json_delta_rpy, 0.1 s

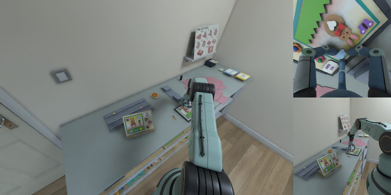R 410 -534 11, -1 0 -100, 99 10 -1, 30, tips 0 -23 133, 20 12 132, -20 11 133. Base. Camera 38 164 769, 60 -41 -68, -56 -83 0

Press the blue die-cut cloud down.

{}
